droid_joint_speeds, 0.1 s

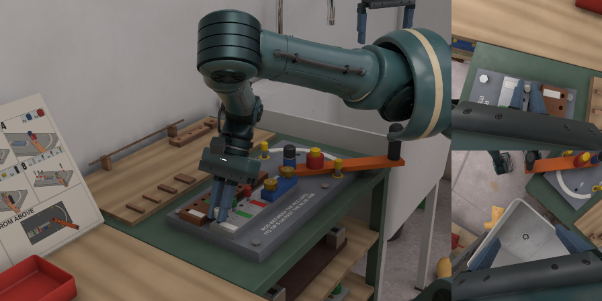R joints 116 9 -95 71 114 -97 63, 480 1 265, 0 0 -100, 0 100 0, 110. L joints 25 114 -58 131 75 -78 -22, 179 513 35, -28 37 -89, 79 61 0, 12. Torso joints 366. Base. Camera -681 700 581, 88 -21 -42, -26 -97 -5

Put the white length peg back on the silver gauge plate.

[0.00, 0.00, 0.00, 0.00, 0.00, 0.00, 0.00, 0.00, 0.00, 0.00, 0.00, 0.00, 0.00, 0.00, 0.00, 0.77, 0.000, 0.000, 0.000, 0.00]
